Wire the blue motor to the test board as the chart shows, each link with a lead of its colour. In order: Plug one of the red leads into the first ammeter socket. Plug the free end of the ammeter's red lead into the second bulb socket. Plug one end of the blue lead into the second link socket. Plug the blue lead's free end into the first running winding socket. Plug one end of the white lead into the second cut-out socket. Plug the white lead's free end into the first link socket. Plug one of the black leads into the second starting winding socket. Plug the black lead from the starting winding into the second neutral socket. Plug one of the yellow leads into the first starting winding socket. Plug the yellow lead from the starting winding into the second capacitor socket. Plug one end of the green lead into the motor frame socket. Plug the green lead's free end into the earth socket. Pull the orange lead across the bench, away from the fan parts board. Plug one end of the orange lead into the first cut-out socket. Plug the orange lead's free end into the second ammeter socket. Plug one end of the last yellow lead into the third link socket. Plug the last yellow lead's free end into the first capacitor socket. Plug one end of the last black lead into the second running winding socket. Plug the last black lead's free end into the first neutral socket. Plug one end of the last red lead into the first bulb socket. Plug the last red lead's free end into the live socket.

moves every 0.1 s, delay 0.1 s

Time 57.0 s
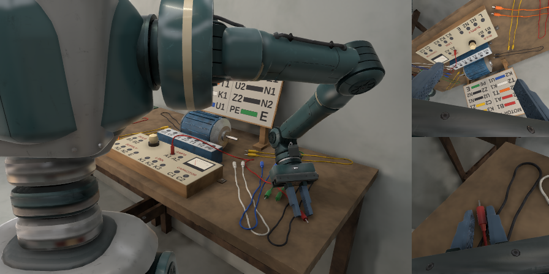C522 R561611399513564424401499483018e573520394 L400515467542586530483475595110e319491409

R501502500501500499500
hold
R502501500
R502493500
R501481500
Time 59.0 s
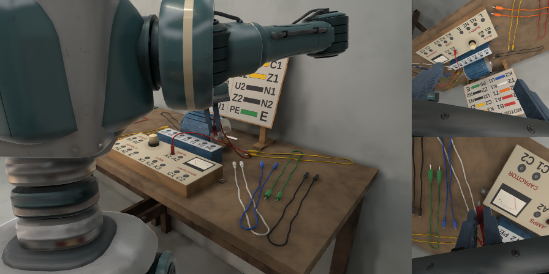C522 R501571447519598502402519504011e560504418 L400515467542586530483475595110e319491409

R445502545520503501500
R445502545520502502500
R444501546520502502500
R445501546520502502500e449502532
R445502545520502503500e448502527
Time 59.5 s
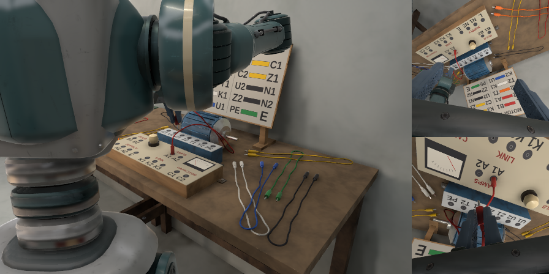C522 R475572468517593532402514514011e541506436 L400515467542586530483475595110e319491409

R445504546520502504500
R446509546520501504500
R451520543516501503500
R458531538512500502500
R471536528507500501500e465526503
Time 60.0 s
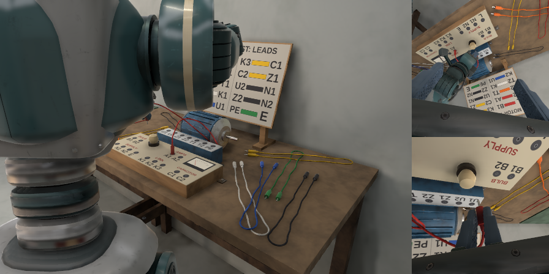C522 R447578491514579559402502520011e513512446 L400515467542586530483475595110e319491409

R484537518e476520500
R493530510501499500500
R498520504
R499510501
R500504500
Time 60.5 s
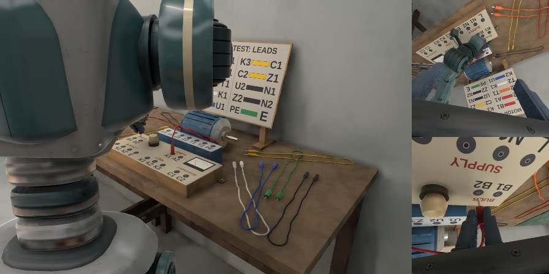C522 R440593498513577563402501519011e501522447 L400515467542586530483475595110e319491409

hold
hold
R500503500501500500500
R499506500
R498506500501500501500
R499504500
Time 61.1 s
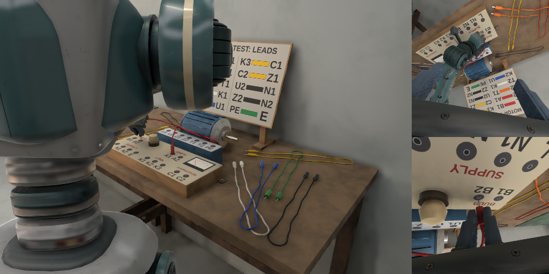C522 R440595498513576564402500519011e500524446 L400515467542586530483475595110e319491409

R500505500500500500500
R500506500
hold
hold
hold
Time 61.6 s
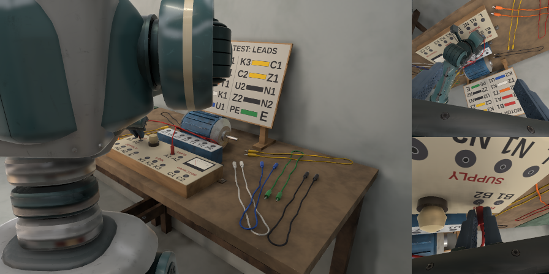C522 R440597498513576564402500520011e500525446 L400515467542586530483475595110e319491409

R501505500
R501509500
R500512500
R500512500
R501514500
R501516501
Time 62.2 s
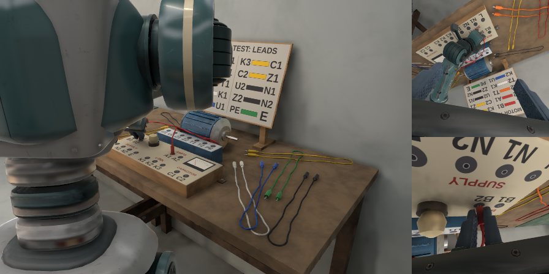C522 R440598498513575565402500520011e499527446 L400515466542586530483474595110e319491409

hold
hold
R501509500
R501504500
R501502500
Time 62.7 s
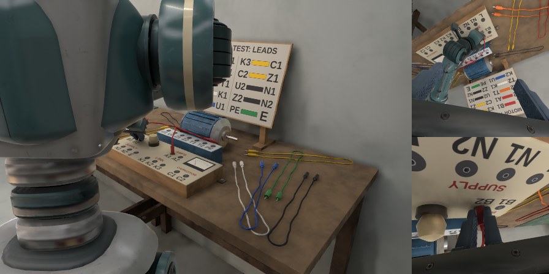C522 R440599498513574566402500520011e499527446 L400515466542586530483474595110e319491409

R500501500
R500500500e498495501
Re498496501
hold
hold
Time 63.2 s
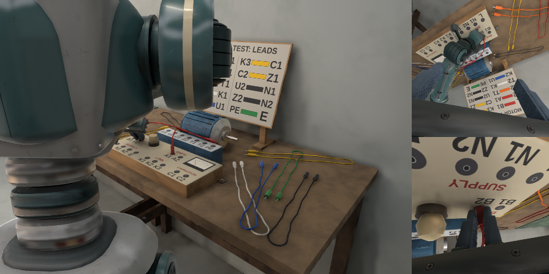C522 R440599498513576564402500519011e499526446 L400515467542586530483475595110e319491409

R500500500500500500510
R500500500500500500509
hold
hold
R500500499
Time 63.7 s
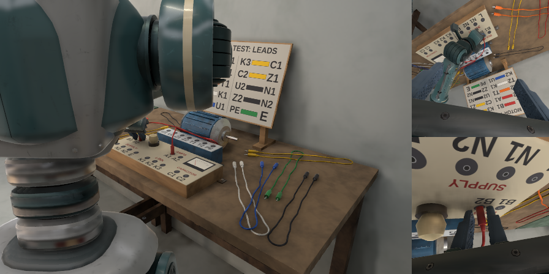C522 R440599498513576564402500520020e499526446 L400515467542586530483475595110e319491409

R500495495
R499488491
R497477485
R496468481500501501500
R498460484501505504500e508479502
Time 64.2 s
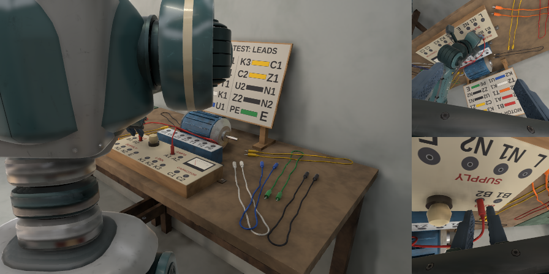C522 R439592493512576564402500519020e501523447 L400515467542586530483475595110e319491409

R503458489503510508500e510478502
R516465491505516514500e524488499
R531476489505521518500e538500495
R541484488506524521500e545505491
R544493486507523521500e544507488
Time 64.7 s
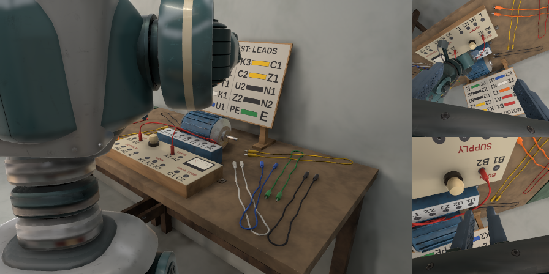C522 R448574486512574566414475544020e512516446 L400515467542586530483475595110e319491409

R544496486507523521500
R544498487507523521500
R544499487506522521500
R545500486506522521500e544524468
R545500486507522522500e544534459
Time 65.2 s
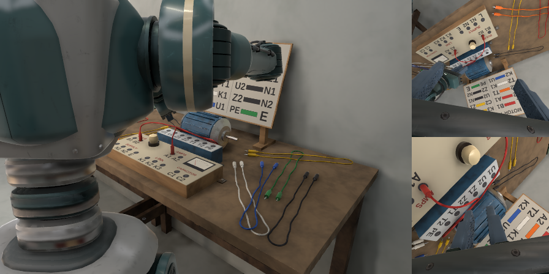C522 R472572479512571569456441568020e537522437 L400515467542586530483475595110e319491409

R545500487507522522500e541536452
R546499487507522522500e537531448
R544499487506521521500e533524446
R538500488506518519500e523527446
R532499490505515516500e514531447
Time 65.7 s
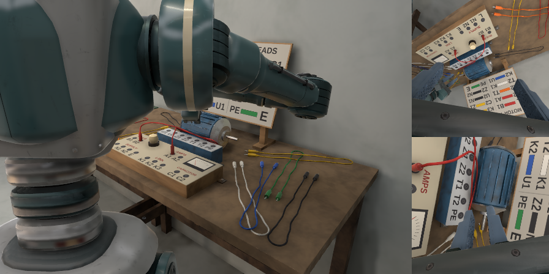C522 R496571472512568572512427567020e559539411 L400515467542586530483475595110e319491409

R531500491504514515500e506531448
R531500491504514515500e501529448
R531499491505514515500e497527448
R532499491505514516500e492525449
R535501490505515518500e486525446
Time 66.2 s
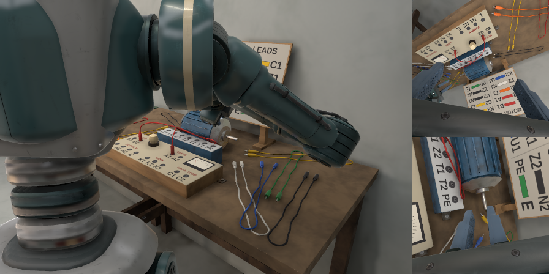C522 R513571467511565575549431553020e563554383 L400515467542586530483475595110e319491409

R539504489506517519500e479526445
R542509488506518521500e466530445
R543515489506519522500e452535451
R541524490506520523500e439538462
R536532492507520524500e430537476
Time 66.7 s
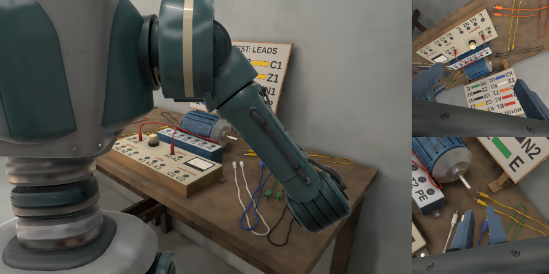C522 R534576462510562578586455525020e548569354 L400515467542586530483475595110e319491409

R528538495507520524500e425533491
R520542498506519524500e425528506
R511539500505516521500e434520515
R505533501504512516500e446513518
R502523501503507509500e463507515
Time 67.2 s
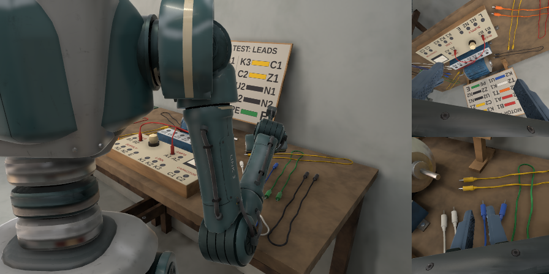C522 R545598460511558580599497489020e506586352 L400515467542586530483475595110e319491409

R501514501e480503509
R500507501e492501505
Re497500502
hold
R500500500
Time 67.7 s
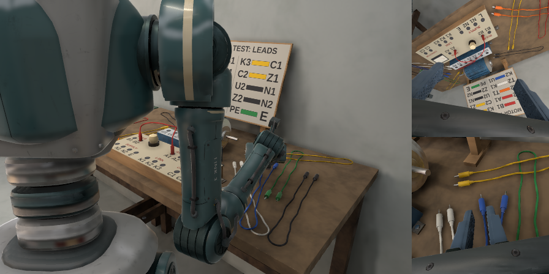C522 R546602461511558581599500486020e500587355 L400515467542586530483475595110e319491409

hold
R502501507500500501500
R504501516500501501500
R505506522
R505514523499501500500
R504517516
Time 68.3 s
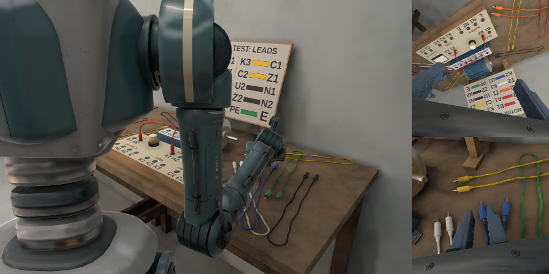C522 R547603466511558581599501486020e501588361 L400515467542586530483475595110e319491409

R502516506
R500513500
R500510499
R500506500
hold
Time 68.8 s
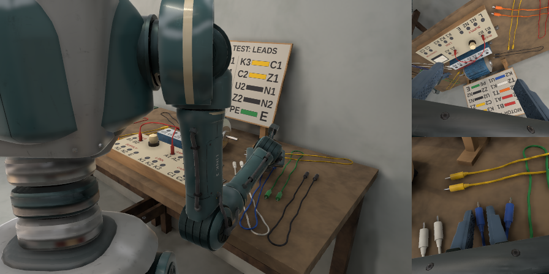C522 R548611470512558580599501485020e501588364 L400515467542586530483475595110e319491409

hold
R500501500500500500480
hold
hold
hold
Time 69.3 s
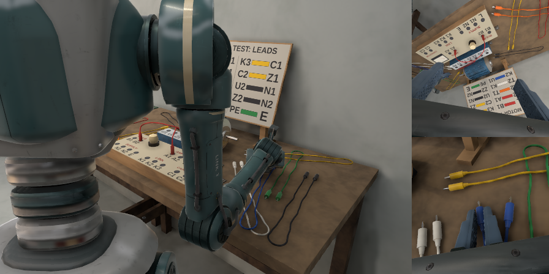C522 R548611470512558581599500485011e501588364 L400515467542586530483475595110e319491409

Re505500497
Re515499491
Re523497486
Re527495485
R500500500e526494487
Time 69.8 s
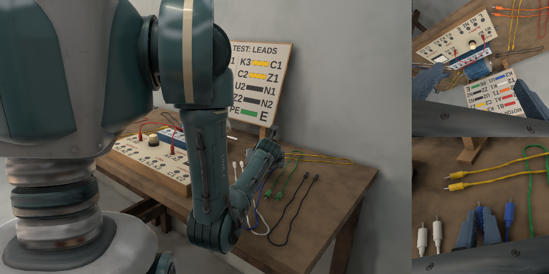C522 R548611470512558581599500485011e507587360 L400515467542586530483475595110e319491409

R500496500
R500488500
R499477500499498496500
R497468500497494491500
R495463500495489484500
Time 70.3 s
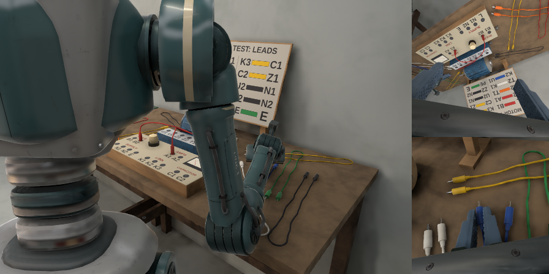C522 R548606470512558580599498486011e514586358 L400515467542586530483475595110e319491409

R493461500493486479500
R489462499492484477500e532491503
R485463497492483477500e535489504
R481466496492482477500e533488507
R477469496492482477500e531488512
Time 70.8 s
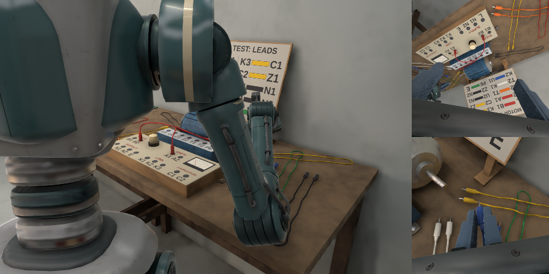C522 R542584469515563576589458518011e531581361 L400515467542586530483475595110e319491409

R472473495491482477500e528487515
R467479494491482478500e524487518
R464485493491482478500e521488521
R462491492491482479500e516491524
R461495491491481479500e511493526
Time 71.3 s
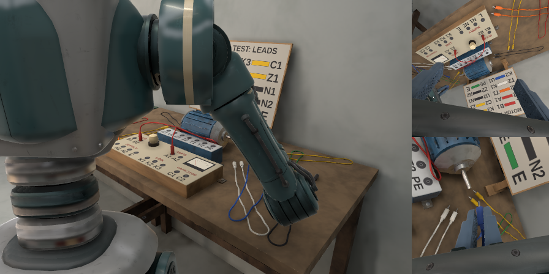C522 R525572466518568571552432551011e543575371 L400515467542586530483475595110e319491409

R461499491490481479500e505494529
R461501492490481480500e500496532
R460501492490480480500e494498534
R460502491490480481500e489500536
R461502491490480481500e484500536
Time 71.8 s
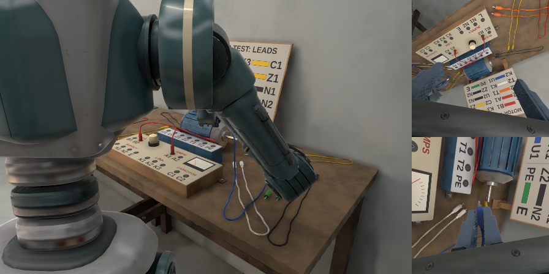C522 R506572461521572567506431572011e543573385 L400515467542586530483475595110e319491409

R470501493492484485500e485500528
R478499496495489491500e496492524
R482499498497492495500e519467537
R487501498497494495500e531448546
R492502497495495495500e523447542
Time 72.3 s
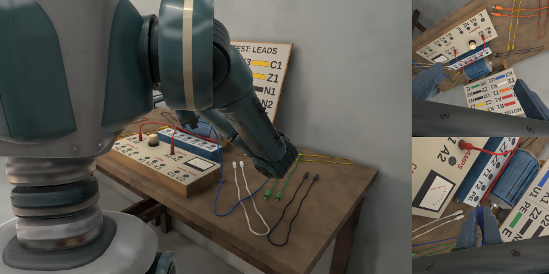C522 R490571457521574564470442576011e542567403 L400515467542586530483474595110e319491409

R491502496495495495500e511458534
R486501496495493494500e500464533
R477501495494488490500e488460541
R470502494492484487500e475458545
R466504493490481484500e466464542
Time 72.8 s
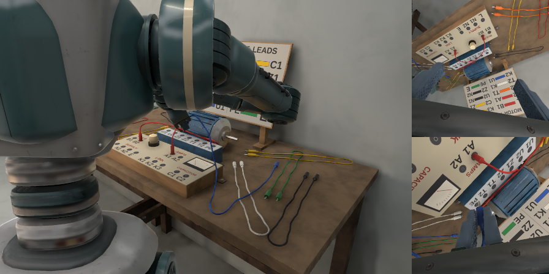C522 R481572455523576561448457574011e541538429 L400515467542586530483475595110e319491409

R464507492489479483500e459469537
R464512494488478483500e456469531
R466518497488478483500e456466526
R473525500491482486500e462475518
R482530503493486490500e473494508
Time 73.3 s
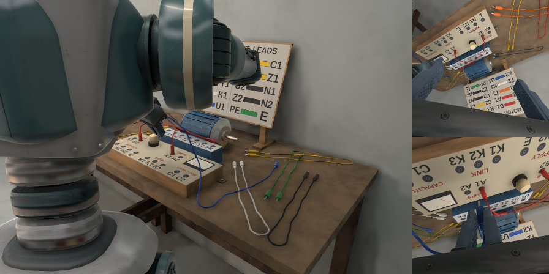C522 R465578452525579555417489555011e522524443 L400515467542586530483474595110e319491409

R490529505495492495500e487506502
R496526505e496509500
R499518504
R500511503
R500505502
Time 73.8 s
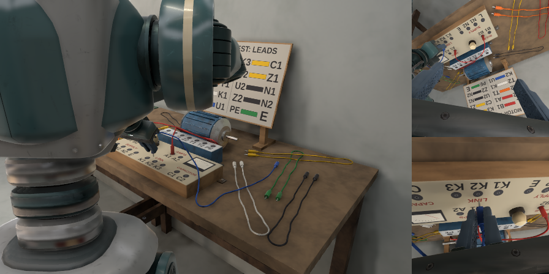C522 R460592454526581553410501544011e514525445 L400515467542586530483475595110e319491409

hold
hold
R502502500501500499500
R503504501
R502505501500500499500
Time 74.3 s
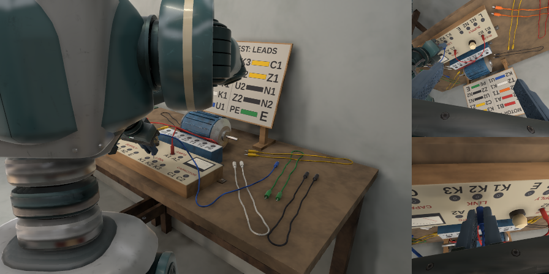C522 R460593455526580554410501543011e514526445 L400515467542586530483475595110e319491409

R500504501
R499503500
R500503500
R500505500
R500506500
